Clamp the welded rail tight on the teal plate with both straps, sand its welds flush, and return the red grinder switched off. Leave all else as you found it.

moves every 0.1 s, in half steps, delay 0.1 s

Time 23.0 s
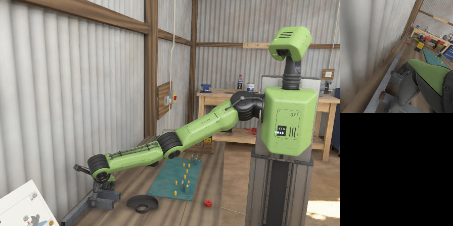C512 R432642507479598507523498597086t515492624i521593625m504593625r488593621e503586508

Rt501534501
R500484500i499481500m500489500
R500454500501502496500i499480500
R499432492501498498500t500531501r500493501
R497428480500488503500
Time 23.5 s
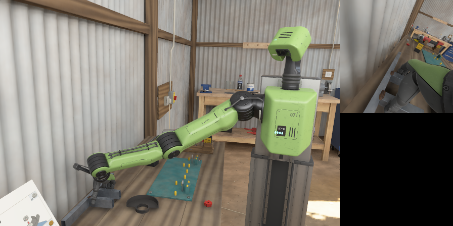C512 R432639507481598508524497597082t516496625i521593626m504594626r487594621e503585509

R498442466501478508500
R501468456501470516500r501494500
R510490447501468518500
R518500446499466517500
R526498447499464514500
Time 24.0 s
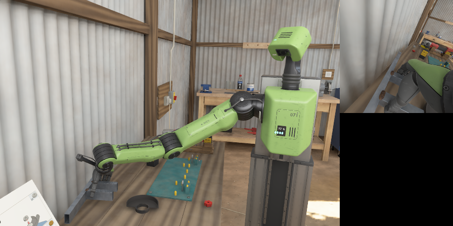C512 R432628497471596504504497600083t516496625i521593626m504593626r487593622e504589514

R532496449499464514500
R535496451497464513500
R535496454496464512500
R537494455496464512500t499531501m501489499
R539492459497464510500
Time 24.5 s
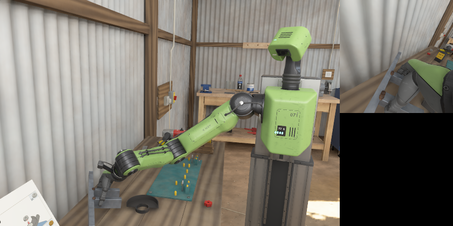C512 R439628484460591491471496596083t515496625i521593626m504593626r487594621e509597522

R539490462497464510500
R541488463497464510500
R542488464498462509500
R544488466498462509500
R544488468498464509500t502531501i500481500
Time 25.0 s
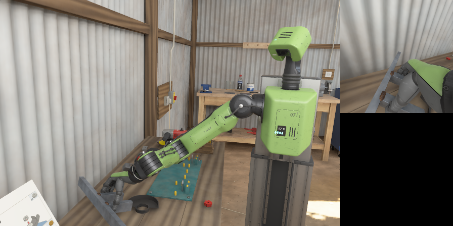C512 R449627473458587476441494580083t514496625i521593626m504593626r487594621e512600532

R543486470498464509500
R541486473498464509500
R539486475498464509500
R539488475500462510500
R542488474501462508500t503532501m500490499
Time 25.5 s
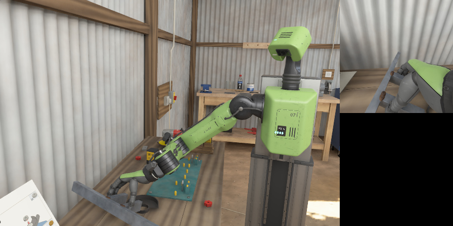C512 R460624465461584462418488557083t513496625i521593626m504593626r487594621e514599542

R544488476500462507500
R544486476500464507500
R542486474500464507500
R542486474501462508500
R539486475501462508500t504531501
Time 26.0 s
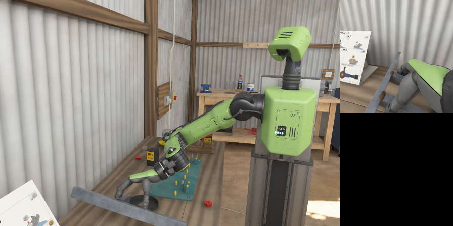C512 R471621458470581450405481526083t514496625i521593626m504593625r487594621e512593550

R538486476501462508500
R535486477501464508500
R535486477502464507500
R535488477502464507500
R535488477502462507500
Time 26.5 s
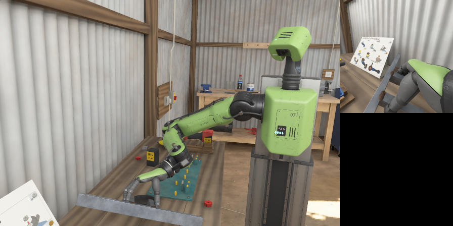C512 R481618451482581444404473492083t515495625i521593626m504593625r487593621e508583555

R533488477502462507500
R530486477502464507500
R523486477502464507500
R517486475502462507500
R512486474502462507500e479446484
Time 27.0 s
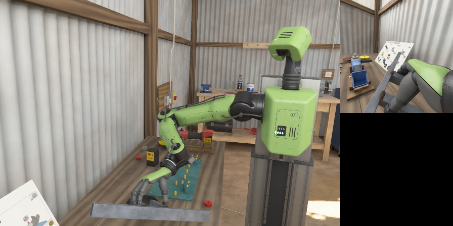C512 R489616444498582443417467456083t516495625i521592626m504593625r488593621e502566554

R508484476502464507500t501531501m501490499r500494501e477444477
R507484478504464505500e477440475
R507484480505462504500e481440473
R504486485505462504500e485444473
R499484489506464502500e487446470
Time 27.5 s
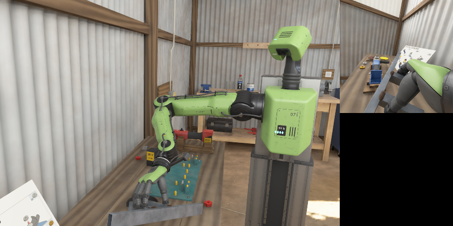C512 R492613439511584447436465431083t515495625i521592626m504593625r487593622e498554550

R495484494508464503500e490444467
R492484497510464503500e491444466
R489482501512464501500e494446462
R488480506512464501500e496448462
R487480510514466501500e498452460
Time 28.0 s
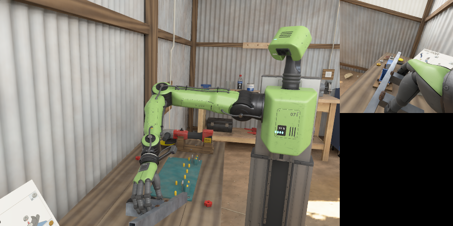C512 R490610439526589462467472410083t515495625i521592626m504593625r487593622e495536540

R487480513516466502500e500454457
R487480517516466502500
R484478521519466502500
R484478521519468502500
R487476520519470502500
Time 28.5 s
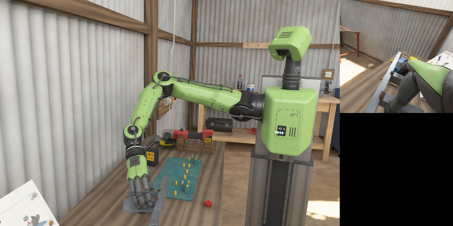C512 R487606444533593483495484401083t515495625i521592626m504593625r487593622e495526530

R491476518517474501500
R495476514513478500500
R497482508508486499500
R499490504
hold
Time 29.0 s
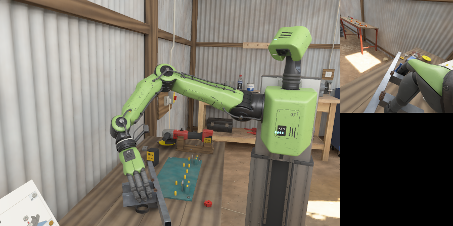C512 R484602448534594503517497401083t515495625i521592626m504593625r487593622e497519520

R500494500500500500500
R501494498
B500500496
B500500487
B500500480
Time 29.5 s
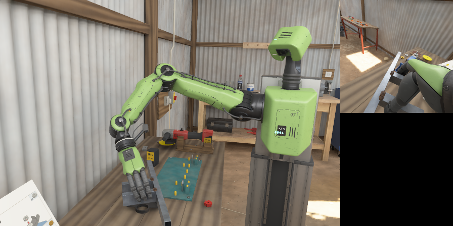C512 R484601449533594503517498401083t515495625i521592626m504593625r487593622e497519520

B500500483
B497500491
B490500494
B479500489
Rt500531501i499481500r501495500 B468501481
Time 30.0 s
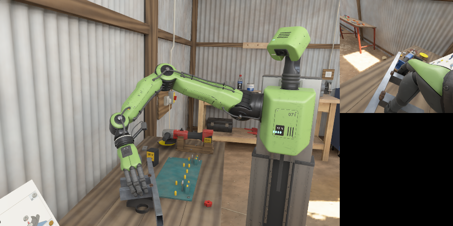C512 R481602458534594502512498401083t515495625i521592626m504593625r487593622e498519528

B457501475
R503492509 B449501471
R502494504 B442502468
B437502463
B433502462
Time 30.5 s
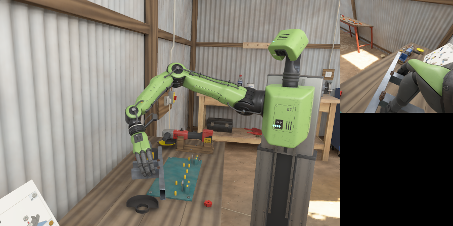C512 R489602502534594498500498400083t514495625i520592626m504593625r488593622e514519570

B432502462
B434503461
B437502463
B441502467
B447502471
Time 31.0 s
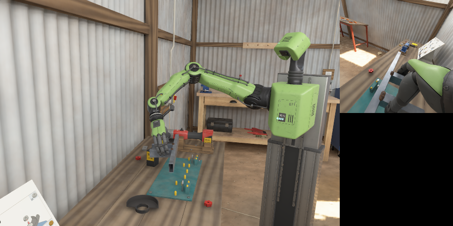C512 R503602547533594493487497401083t514495625i520592626m504593625r488593622e534520607

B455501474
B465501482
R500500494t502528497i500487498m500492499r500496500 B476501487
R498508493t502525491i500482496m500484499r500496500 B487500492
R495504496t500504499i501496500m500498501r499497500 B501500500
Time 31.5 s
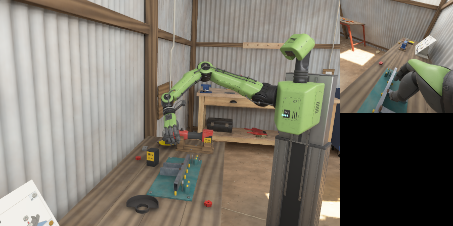C512 R515601574532594490479497402027t516532623i520569624m504580624r488587622e553519635

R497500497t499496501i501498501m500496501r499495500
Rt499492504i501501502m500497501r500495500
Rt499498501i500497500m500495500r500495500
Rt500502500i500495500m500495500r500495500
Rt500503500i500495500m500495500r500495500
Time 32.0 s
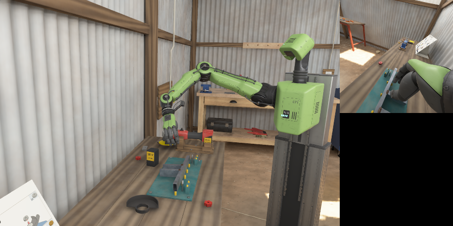C512 R514601572533594491480497402024t515530624i521565625m504573625r488581622e552519634

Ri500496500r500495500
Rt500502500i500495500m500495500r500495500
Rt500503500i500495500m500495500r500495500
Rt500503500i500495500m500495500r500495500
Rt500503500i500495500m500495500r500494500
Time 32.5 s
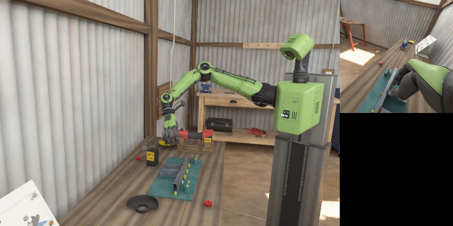C512 R514601572533594491480497402013t515534624i521557625m504565625r488573622e552519634

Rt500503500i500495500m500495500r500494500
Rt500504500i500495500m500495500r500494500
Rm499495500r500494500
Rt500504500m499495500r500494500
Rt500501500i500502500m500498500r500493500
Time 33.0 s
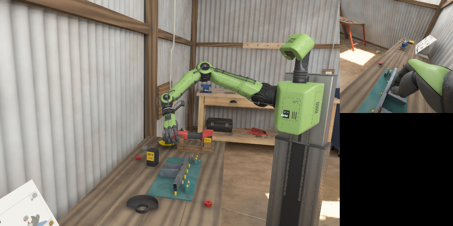C512 R514601572533594491480497402001t515539624i521551626m504558625r488564622e552519634

R498490493499500502500t500489500i500513500m500508500r500503500
R494476486497502503500t500480500i501520500m500515500r500509499
R496476486497502503500t500474500i500525501m500519500r500522500
R500488494t500472500i500524500m500527500r500527500
Rt500473500i499529500m500529500r500523501
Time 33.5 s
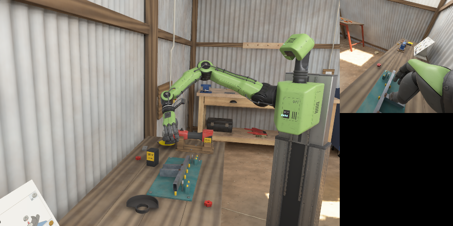C512 R513597570531595489479496402040t515518625i521574626m504573626r487575622e552518634

Rt500477499i500528498m500525501r500524500
Rt500485498m500519499r500517499
Rt500490498r500512499
hold
hold
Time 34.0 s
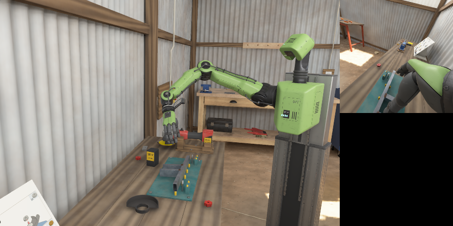C512 R513597570531595489479496402096t515489623i521605624m504606625r487606622e552517634

hold
R500506500
R500518500e499518502
R501532498e500536500
R499546498e500546500
R498554499e500548500
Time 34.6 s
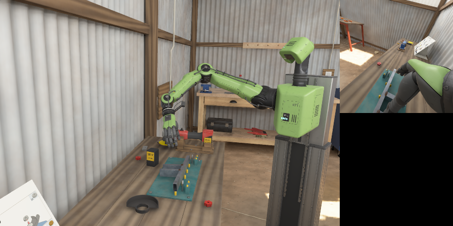C512 R513602570531595489479496402096t515487623i521605624m504607625r487607622e552521634

R500554500e499548502
R500552500e499548502
R499546498e500546500
R499544498e500544500
R499544498e500544500
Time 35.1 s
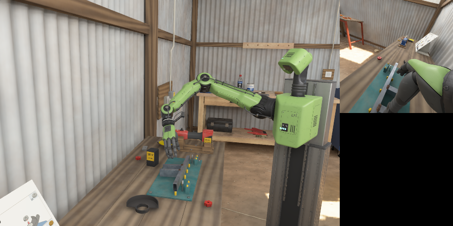C512 R513616570530595489479496402096t515487623i521605624m504607625r487607622e552534634

R498538499e502544501
R498526499e502534501
hold
hold
hold
